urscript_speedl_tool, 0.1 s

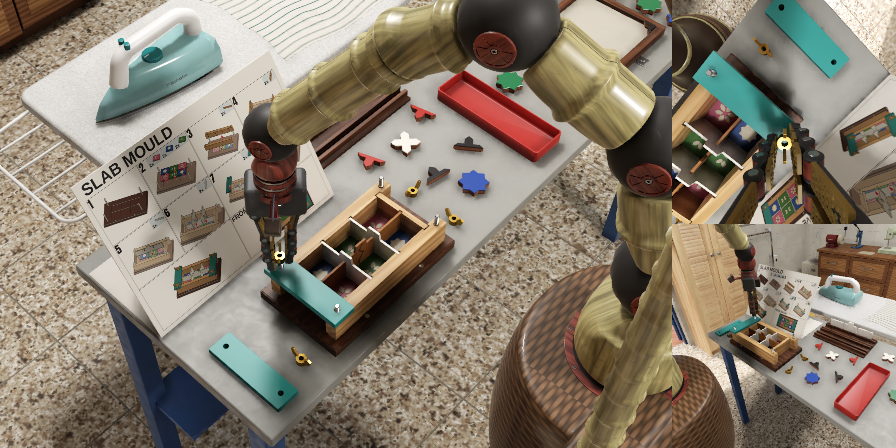R -92 1245 930, -1 100 -1, -100 -1 -4, 15. Base. Camera 2207, 0 78 62, 100 0 0

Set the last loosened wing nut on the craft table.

speedl(in_tool([0.084, 0.064, -0.033, 0.00, 0.00, -1.34]), a=5)
rq_move(255)
set_base([0.000, 0.000, 0.00])
